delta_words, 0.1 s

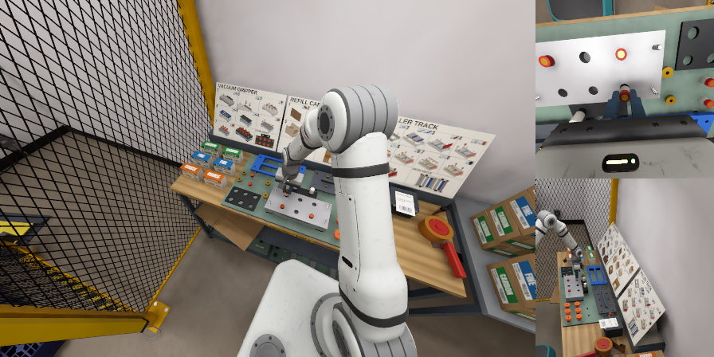R 91 689 471, 0 100 0, -93 0 36, 18. Base. Camera 1574, 0 79 62, 100 0 0

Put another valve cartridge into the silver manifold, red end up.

R down 7 close 18 B500500500
